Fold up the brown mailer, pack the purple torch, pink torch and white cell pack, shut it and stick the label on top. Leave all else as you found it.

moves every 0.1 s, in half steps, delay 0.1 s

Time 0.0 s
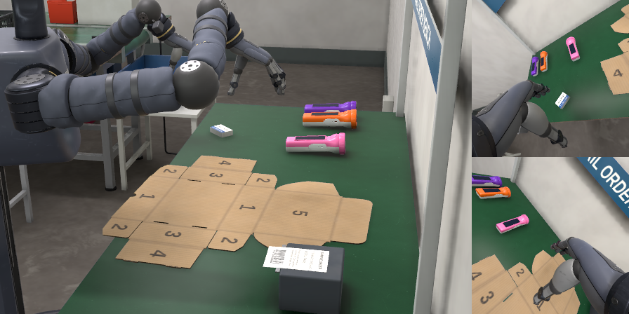C522 R508618653500600500599500517096t515488623i521606624m504606625r487607622l472604602e476592571 L461633739500600500401500483096t515512623i521394624m504394625r488393622l472396602e379628771

hold
R500494500 L500494500
R500482500e500482500 L500482500e500482500
R500466500e500466500 L500466500e498466501
R499454498e500456500 L499454498e503456501
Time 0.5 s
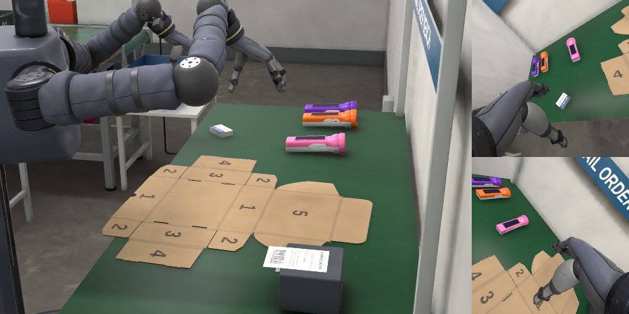C522 R508615653500600500599500517096t515488623i521606624m504606625r487607622l472604602e476590571 L461630739500600500401500483096t515512623i521394624m504394625r488393622l472396602e380626771

R499452498e500456500 L499452498e504458500
R500454500e500456500 L500454500e502456499
R500454500e500456500 L500454500e500456500
R500456500e500456500 L500456500e500456500
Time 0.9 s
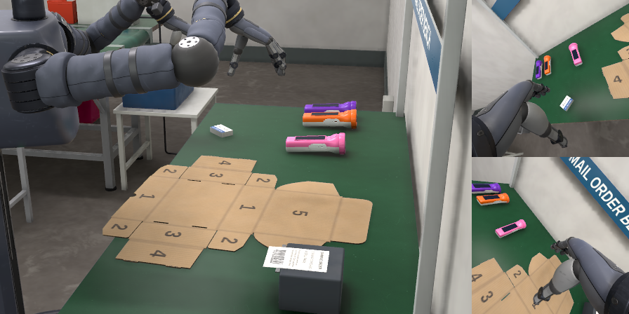C522 R508605653500600500599500517096t515488623i521606624m504606625r487607622l472604602e476580571 L461620739500600500401500483096t515512623i521394624m504394625r488393622l472396602e380617771

R500464500e500460500 L500466500e496460500
R500480500e501474497 L500480500e493474498
hold
hold
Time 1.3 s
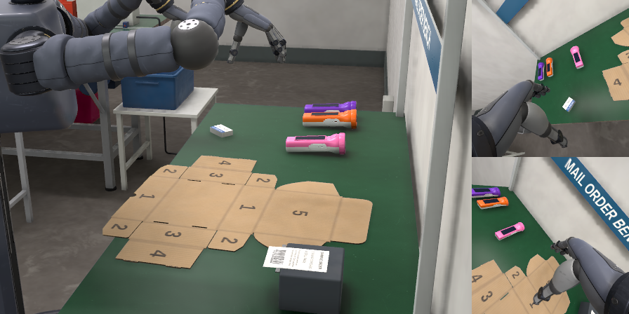C522 R508598653500600500599500517096t515488623i521606624m504606625r487607622l472604602e476572571 L461614739500600500401500483096t515512623i521394624m504394625r488393622l472396602e379608771

L500500500
hold
hold
B500500502
B499500509
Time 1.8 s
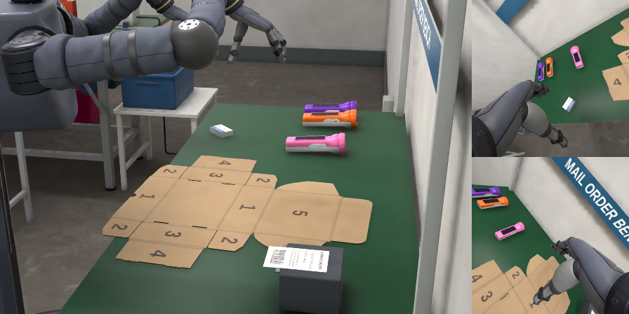C522 R508599653500600500599500517096t515488623i521606624m504606625r487607622l472604602e476572571 L461614739500600500401500483096t515512623i521394624m504394625r488393622l472396602e379608771

B498500520
B496500531
R497498503 B495500540
L496500501 B495500548
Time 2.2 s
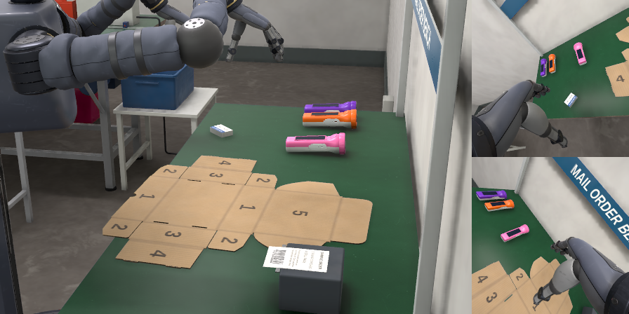C522 R506599660500600500597500522096t515488623i521606624m504606625r487607622l472604602e479572577 L454614743500600500403500478096t515512623i521394624m504394625r488393622l472396602e371608771

L496500501 B494500556
R498500501 B493500562
R496500501 B492500568
B492499573
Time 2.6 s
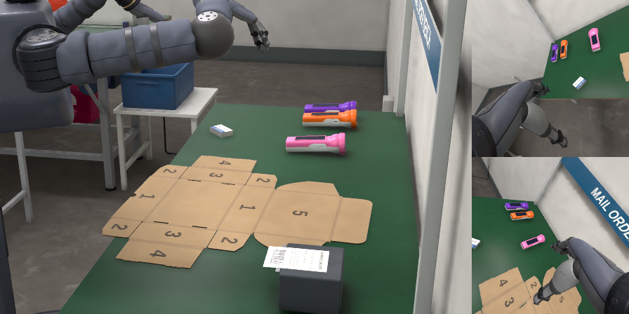C522 R497599682500600500592500538096t515488623i521606624m504606625r487607622l472604602e484572595 L432614756500600500408500462096t515512623i521394624m504394625r488393622l472396602e345608769

B491499577
B491499579
R500498500 B491499579
B491499578
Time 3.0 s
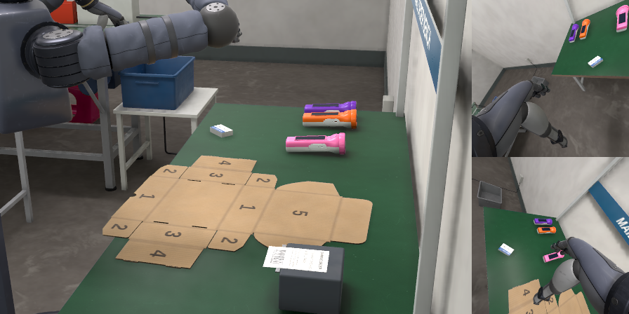C522 R478599710500600500581500559096t515488623i521606624m504606625r487607622l472604602e486572622 L398614766500600500419500441096t515512623i521394624m504394625r488393622l472396602e311608759

B491499576
L499498498 B492499573
B492499568
B493500562
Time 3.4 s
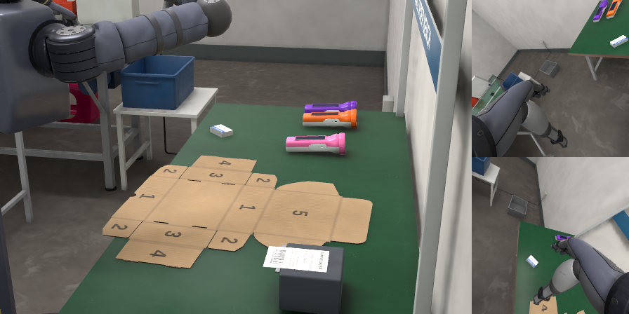C522 R453598733500600500565500576096t515488623i521606624m504606625r487607622l472604602e482572649 L363614768500600500435500424096t515512623i521394624m504394625r488393622l472396602e279608741

B494500556
R504500499 L502500499 B494500548
B495500540
L502500499 B497500530
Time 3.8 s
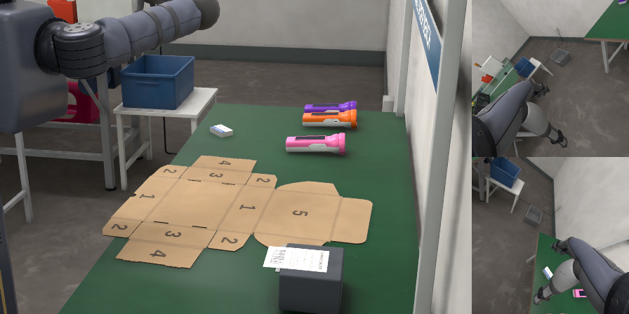C522 R430598746500600500550500587096t515488623i521606624m504606625r487607622l472604602e473572670 L334614764500600500451500413096t515512623i521394624m504394625r488393622l472396602e256608719

B498500520
R504502499 L504500500 B499500510
L504498500 B503500503
R504500499 B511500501
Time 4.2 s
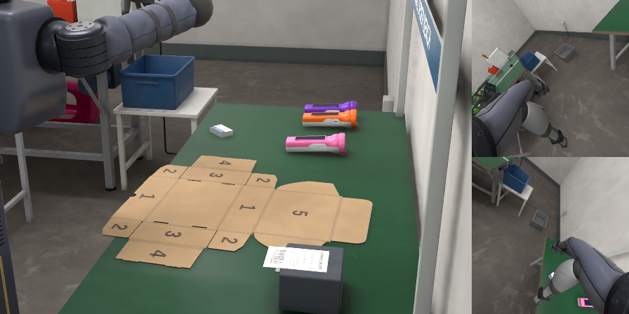C522 R423599749500600500545500589096t515488623i521606624m504606625r487607622l472604602e471572674 L327614762500600500455500411096t515512623i521394624m504394625r488393622l472396602e252608715

B521500502
B531500504
B540500505
B549500506
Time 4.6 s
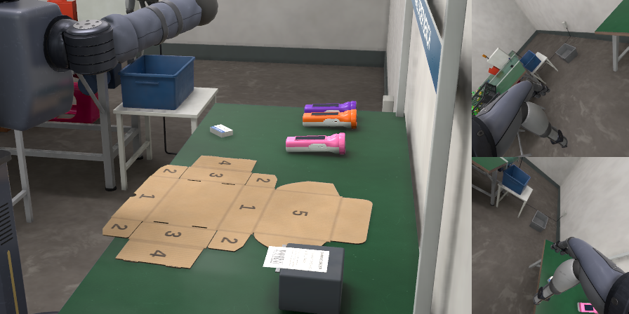C522 R428598758500600500544500590096t515488623i521606624m504606625r487607622l472604602e477572687 L331613771500600500456500410096t515512623i521394624m504394625r488393622l472396602e258608726

B556500507
B561500508
B564500508
B566501508
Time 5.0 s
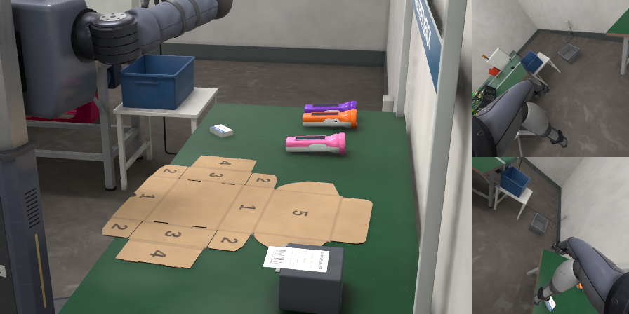C522 R435598779500600500543500590096t515488623i521606624m504606625r487607622l472604602e484572706 L338614790500600500457500410096t515512623i521394624m504394625r488393622l472396602e265608742

B566501508
B565500507
B562500506
B557500507
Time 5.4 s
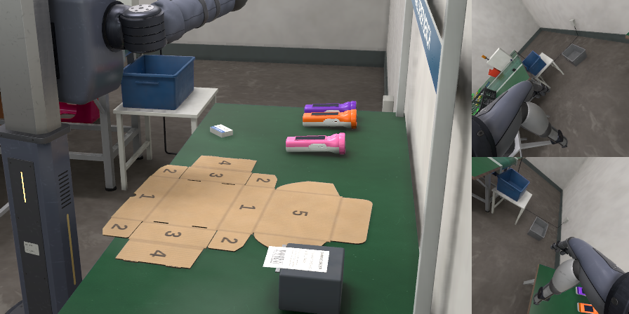C522 R444599807500600500541500591096t515488623i521606624m504606625r487607622l472604602e495572735 L347614816500600500459500409096t515512623i521394624m504394625r488393622l472396602e275608766

B550500507
B542500505
B533500505
B524500503
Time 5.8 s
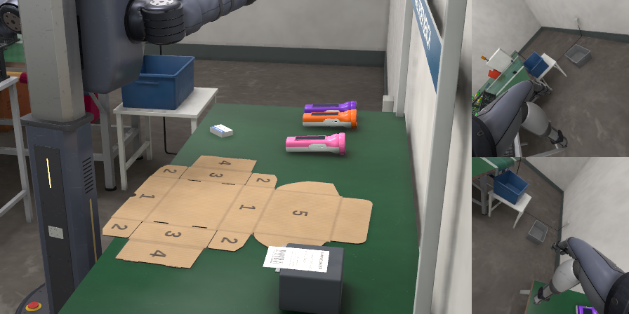C522 R451599830500600500539500592096t515488623i521606624m504606625r487607622l472604602e503572758 L354614836500600499461500408096t515512623i521394624m504394625r488393622l472396602e282608785

B514500502
B505500499
B500500495
B499500489
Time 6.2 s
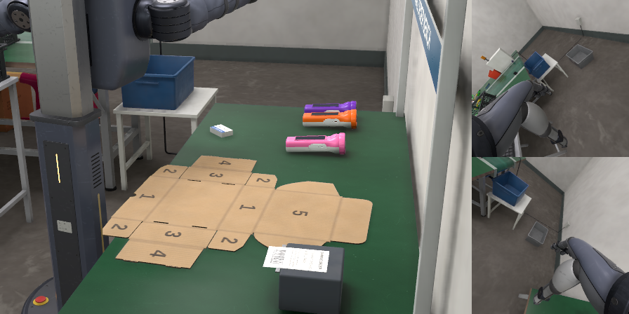C522 R453599837500600500538500592096t515488623i521606624m504606625r487607622l472604602e505572765 L355614843500600499462499408096t515512623i521394624m504394625r488393622l472396602e284608790

B499500482
B499500476
B500500471
R501500497 L502500499 B500500466
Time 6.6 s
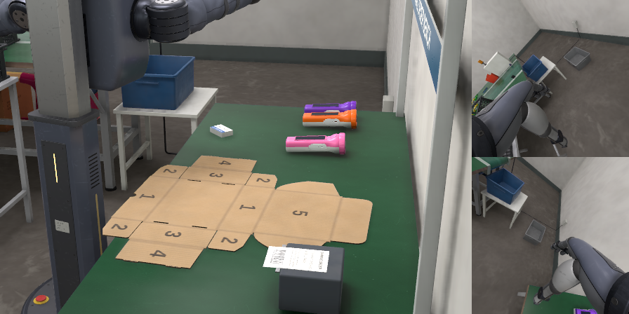C522 R460599832500600500544500590096t515488623i521606624m504606625r487607622l472604602e509572757 L363614844500600500457500410096t515512623i521394624m504394625r488393622l472396602e290608798

L502500499 B499500461
B498500456
B499500451
R501498497 B499500446
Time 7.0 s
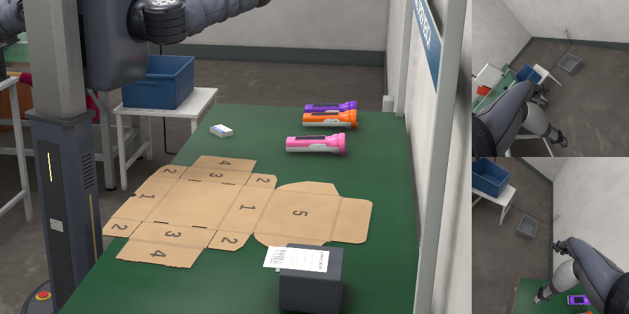C522 R475599822500600500554500584096t515488623i521606624m504606625r487607622l472604602e514572741 L380614846500600500446500416096t515512623i521394624m504394625r488393622l472396602e303608810

L502500499 B499500442
R502500499 B498500438
B498500434
R501500497 B498500430
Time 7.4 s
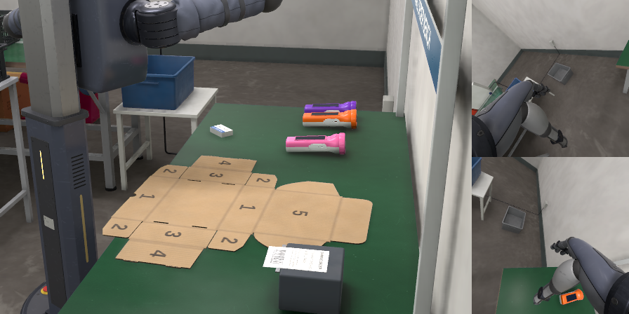C522 R492599808500600500567500574096t515488623i521606624m504606625r487607622l472604602e518572724 L402614846500600500433500426096t515512623i521394624m504394625r488393622l472396602e318608822

L502500499 B499500427
B499500424
B498500422
L499498498 B498500420
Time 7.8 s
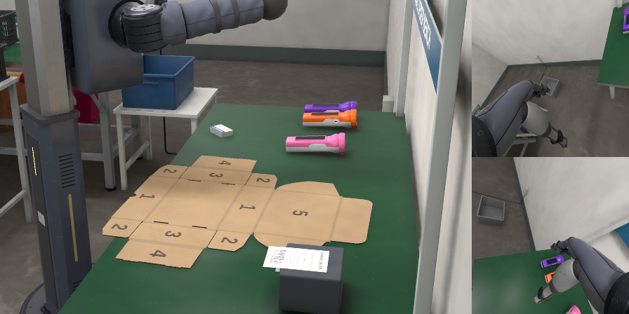C522 R512599783500600500582500558096t515488623i521606624m504606625r487607622l472604602e518572695 L433614841500600500418500442096t515512623i521394624m504394625r488393622l472396602e345608835

B498500418
R499498498 B498500416
B498500416
B498500416
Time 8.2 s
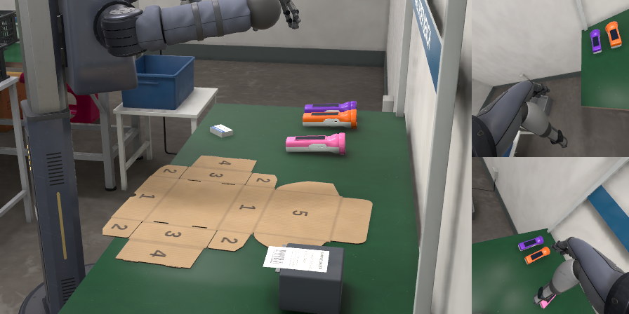C522 R526599751500600500594500535096t515488623i521606624m504606625r487607622l472604602e511572664 L464614826500600500406500465096t515512623i521394624m504394625r488393622l472396602e378608843

B498500416
B498500415
B498500416
B498500418
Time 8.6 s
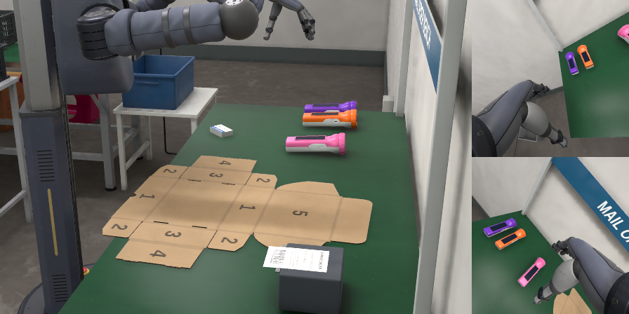C522 R533599715500600500599500510096t515488623i521606624m504606625r487607622l472604602e495572635 L492614803500600500401500490096t515512623i521394624m504394625r488393622l472396602e413608842

B498500420
B498500422
B498500425
B498500428
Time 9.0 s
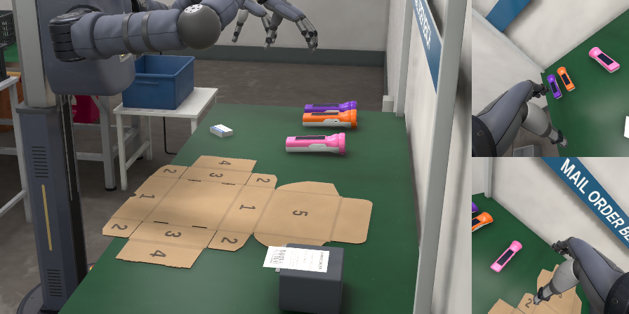C522 R530599680500600500599500485096t515488623i521606624m504606625r487607622l472604602e474572612 L512614776500600500401500514096t515512623i521394624m504394625r488393622l472396602e445608832

B498500431
B498500435
B499500439
B499500443
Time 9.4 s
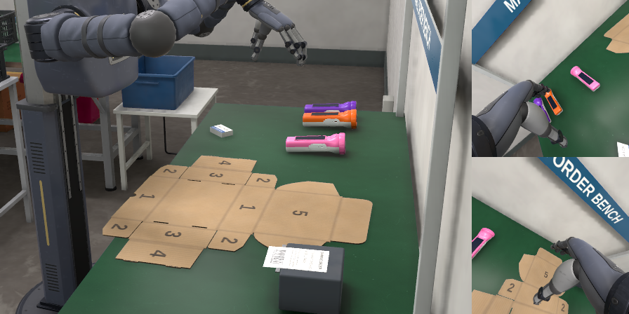C522 R520599651500600500594500465096t515488623i521606624m504606625r487607622l472604602e451572596 L523614749500600500406500535096t515512623i521394624m504394625r488393622l472396602e470608818

R501500502 B499500447
B499500452
L499500503 B499500458
B499500463
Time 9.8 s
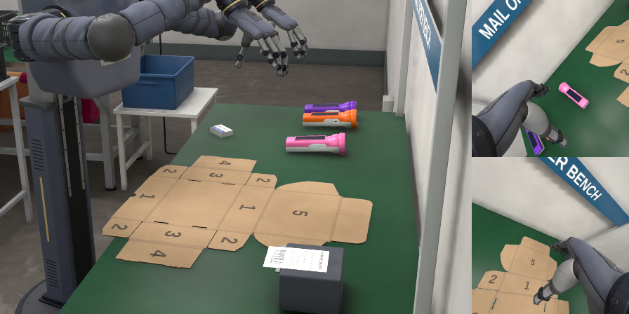C522 R509599631500600500586500450096t515488623i521606624m504606625r487607622l472604602e432572588 L528614726500600500413500550096t515512623i521394624m504394625r488393622l472396602e487608804

B499500468
R501500502 B499500473
B499500480
B500500486
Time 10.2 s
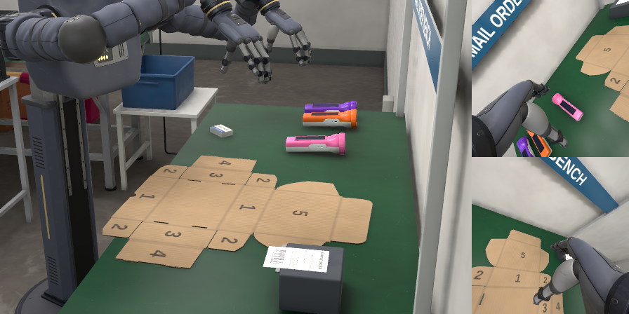C522 R501599619500600500581500441096t515488623i521606624m504606625r487607622l472604602e420572585 L529614713500600500419500559096t515512623i521394624m504394625r488393622l472396602e496608794

R501500502 L500500504 B500500491
L501500502
hold
hold
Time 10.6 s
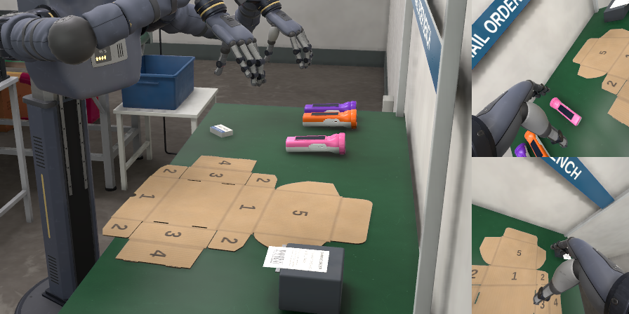C522 R498599616500600500579500439096t515488623i521606624m504606625r487607622l472604602e416572584 L529614709500600500421500561096t515512623i521394624m504394625r488393622l472396602e498608791

hold
hold
Lt500501499i500498499
Lt500508497i500491496m500495498r500498499
Lt499515492i500484491m500490494r500492495l499495497
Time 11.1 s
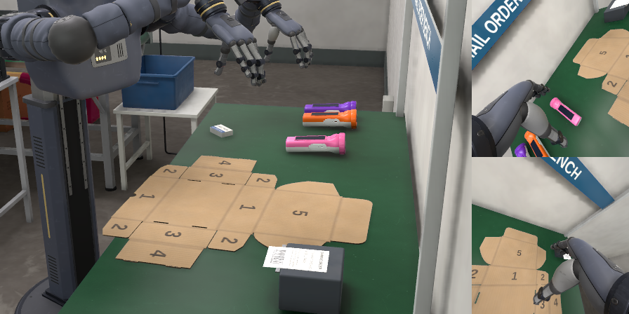C522 R498599616500600500579500439096t515488623i521606624m504606625r487607622l472604602e416572584 L529614709500600500421500561096t515512623i521394624m504394625r488393622l472396602e498608791

Lt500519487i500479485m500482487r500485490l499489492
Lt501517487i500484488m500482486r500483488l498483485
Lt500509492i500490490
Lt500504495i500495494m500493494r500492494
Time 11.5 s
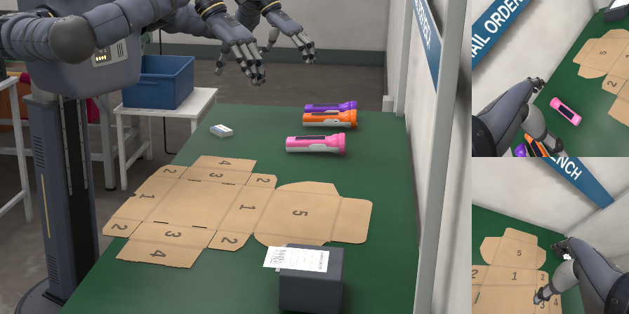C522 R498599616500600500579500439096t515488623i521606624m504606625r487607622l472604602e416572584 L529614709500600500421500561096t516534609i521374611m504374612r487377611l470382592e498608791

Lm500497498r500494495l500496495
Ll499496495
Rt500499499i500502499
Rt500492497i500509496m500505498r500502499
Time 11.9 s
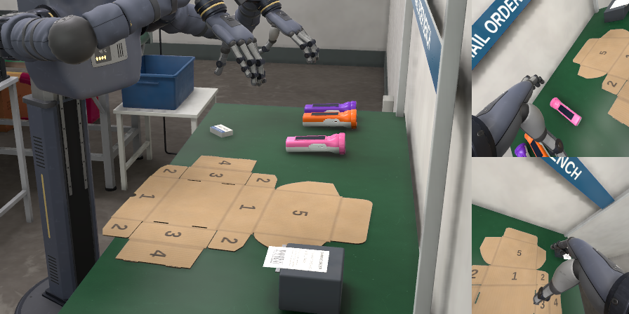C522 R498599616500600500579500439096t515488623i521606624m504606625r487607622l472604602e416572584 L529614709500600500421500561096t515536606i521371607m504370608r487369605l470378587e498608791

Rt499485492i500515491m500514492r500509495l499505497
Rt501480487i500522485m500516489r500515490l499511492
Rt501484488m500515488r500517488l498518484
Rt500491492i500510491l499513488
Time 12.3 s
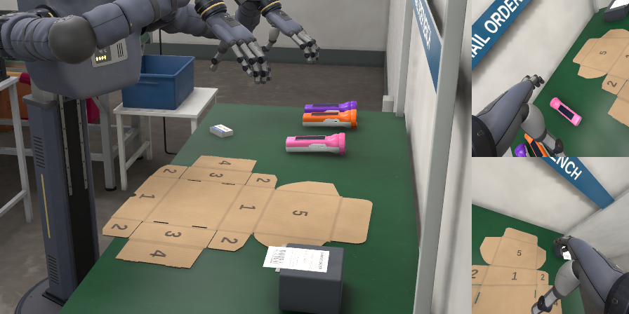C522 R498599616500600500579500439096t515472614i521623614m504621616r487618615l471612597e416572584 L529614709500600500421500561096t515536606i521371607m504370608r487369604l470376585e498608791

Rm500508494r500508494
Rt499498497i500502498r500506495l499504495
Rt500499498i500501499 Li501501502m500501502r499501502l498498498
Rm500501499 Li503504505m500504506r497504505l493501501
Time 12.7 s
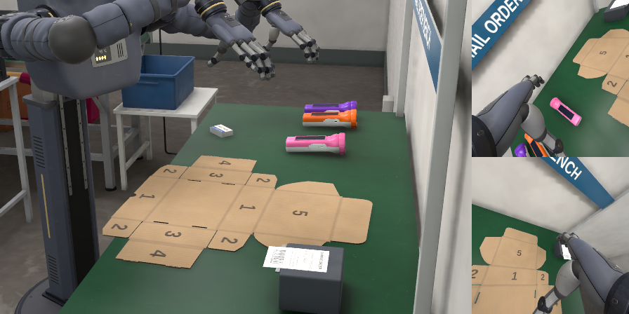C522 R498599616500600500579500439096t515464607i521630607m504630609r487630605l470623586e416572584 L529614709500600500421500561096t515536606i521371607m504370609r487369605l469376585e498608791

Lr498504505l494502502
Li502504504m500504505r499504505l497503504
Li500504504m500501503r500504504
Li500502502r500502503
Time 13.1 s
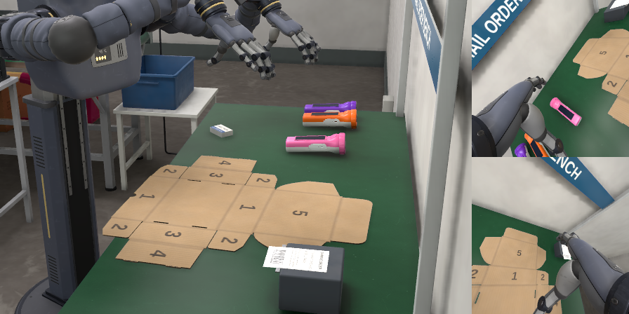C522 R498599616500600500579500439096t515464606i521630607m504630608r487631604l469624585e416572584 L529614709500600500421500561096t515536606i524375612m504374615r485373610l464378587e498608791

Li500500501m500498501r500499501
Li500497499m500497500l499500499
Lm500496500r500496498
Li500496498m500496499r500496498l499500500
Li500496497m500496499
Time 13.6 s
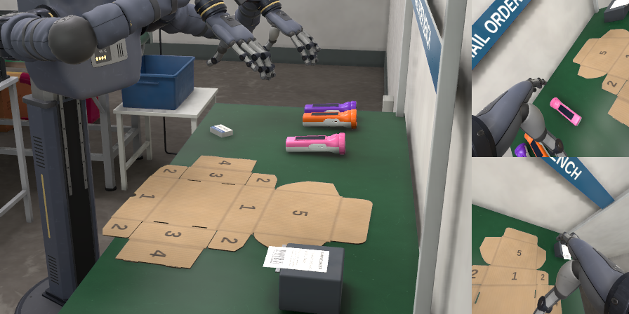C522 R498599616500600500579500439096t515464606i521630607m504631608r487631604l469624585e416572584 L529614709500600500421500561096t515536606i524374613m504370616r485373612l463379588e498608791

Lm500495499l501501501
Lm500496499r500499500
Li501496497m500496498
Lm501495497
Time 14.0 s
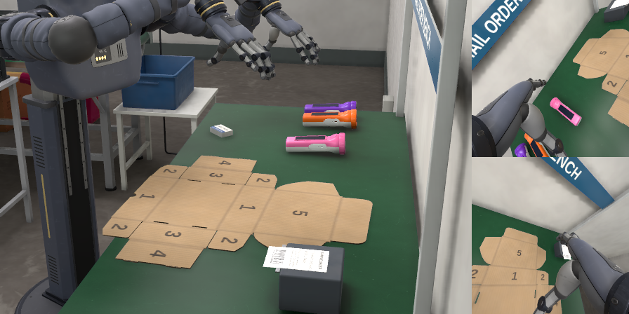C522 R498599616500600500579500439096t515464606i521630607m504631608r487631604l469624585e416572584 L529614709500600500421500561096t515536606i524373613m504364614r485369610l464380589e498608791

R499504503503500501500
R498508507507498502500 Li500500499m500497499
R496512512511496502500e491506493 Lm500497499
R494518517516494503500e491506493 Li500501501m500497499
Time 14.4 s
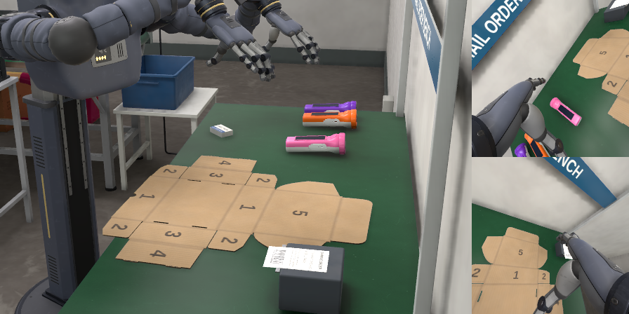C522 R498600617499600502580502439096t515464606i521630607m504631608r487631604l469624585e416573584 L529614709500600500421500561096t515536606i525369610m505359612r485368610l464380588e498608791

R491520522520494503500e491508493 Lm500496498
R491524529527494503500e488514490 Lm500496498
R489526534531494503500e488518490 Lm500498498
R484526538536494504500e485520488
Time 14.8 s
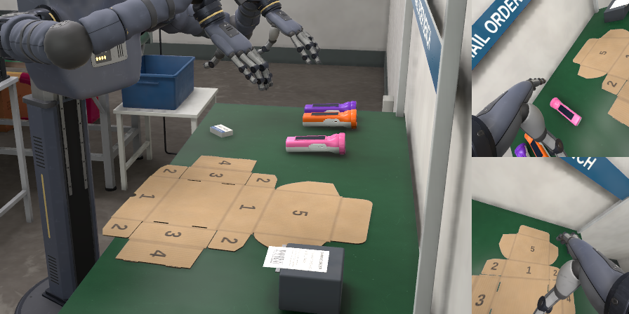C522 R496604623497598518582513444096t515464606i521630607m504631608r487631604l469624585e414575582 L529614709500600500421500561096t515536606i525370610m504354609r485368610l464380588e498608791

R482522543541494506500e480520486
R479518548547494506500e477524485
R476514551551496506500e475528484
R475504554553500506500e473526484 Le498496501
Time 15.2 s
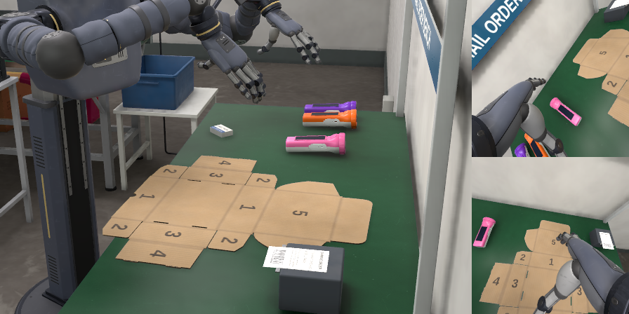C522 R492609634491588546583532455096t515464606i521630607m504631608r487631604l469624585e410580579 L529614709500600500421500561096t515536606i525370611m504354608r485368610l464380588e498608791

R475494554558504508500e470526483
R476486550565506508500e469532486
R480474544567508509500e464528483
R483462534571512512500e463530486
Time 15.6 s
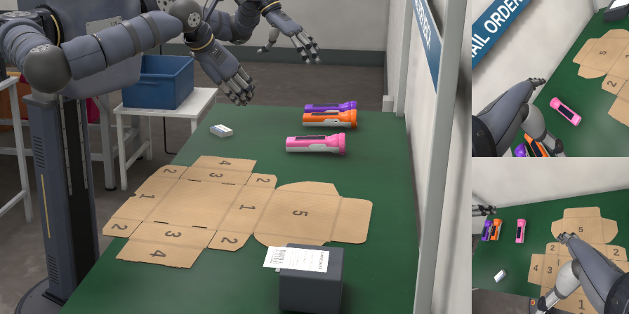C522 R487607647489559580580553473096t515464606i521630607m504631608r487631604l469624585e403586576 L529614709500600500421500561096t515536606i525370611m504354608r485368610l464380588e498608791

R487454522573518513500e458532486
R493446509576524515500e455532487
R501446491580528519500e455534489
R509444471580530521500e453528490
